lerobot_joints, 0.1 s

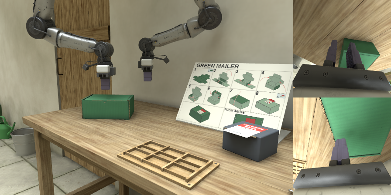R joints -9 28 -90 105 -9 -76 -7, -27 -73 151, 0 1 -100, -99 -14 0, 0. L joints -30 29 -88 101 -28 -73 14, -195 94 179, -4 1 -100, 99 12 -4, 24. Torso joints 712. Base. Camera 938 347 291, -96 -22 -18, -22 97 0
{"right_j1.pos": -8.8, "right_j2.pos": 28.2, "right_j3.pos": -89.7, "right_j4.pos": 104.8, "right_j5.pos": -9.0, "right_j6.pos": -76.4, "right_j7.pos": -6.5, "right_grip.pos": 0, "left_j1.pos": -30.1, "left_j2.pos": 29.3, "left_j3.pos": -88.0, "left_j4.pos": 100.6, "left_j5.pos": -28.1, "left_j6.pos": -73.0, "left_j7.pos": 13.8, "left_grip.pos": 26, "t1.pos": 712.1, "forward.pos": 0.0, "left.pos": 0.0, "turn_left.pos": 0.0}

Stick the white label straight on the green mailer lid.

{"right_j1.pos": -13.5, "right_j2.pos": 29.9, "right_j3.pos": -92.0, "right_j4.pos": 107.1, "right_j5.pos": -15.0, "right_j6.pos": -77.8, "right_j7.pos": -3.3, "right_grip.pos": 0, "left_j1.pos": -24.3, "left_j2.pos": 36.5, "left_j3.pos": -86.2, "left_j4.pos": 111.5, "left_j5.pos": -14.8, "left_j6.pos": -77.3, "left_j7.pos": 3.3, "left_grip.pos": 26, "t1.pos": 712.0, "forward.pos": -0.1, "left.pos": 0.0, "turn_left.pos": 0.0}
